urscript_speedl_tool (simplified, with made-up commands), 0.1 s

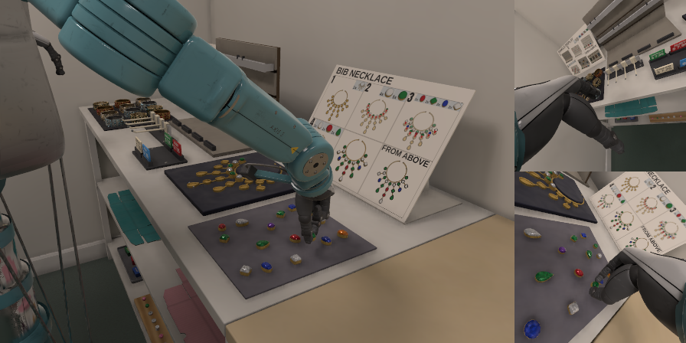R 100 380 620, 0 100 0, 48 0 88, 4, tips 15 33 123, 16 61 124, 6 44 66. L -602 179 1128, 0 100 0, -51 0 -86, 96, tips 15 12 123, 21 -106 124, 4 -106 125. Base. Camera 418, 0 39 92, 100 0 0

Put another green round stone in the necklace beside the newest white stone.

right: speedl(in_tool([0.157, 0.125, -0.043, 0.02, 0.02, -0.10]), a=5)
right: rq_move(254)
right: set_thumb([0.000, 0.000, 0.000])
right: set_index([0.000, 0.000, 0.000])
right: set_middle([0.000, 0.000, 0.000])
left: speedl(in_tool([0.000, 0.000, 0.000, 0.00, 0.00, 0.00]), a=5)
left: rq_move(0)
left: set_thumb([0.000, 0.000, 0.000])
left: set_index([0.000, 0.000, 0.000])
left: set_middle([0.000, 0.000, 0.000])
set_base([0.000, 0.000, 0.00])
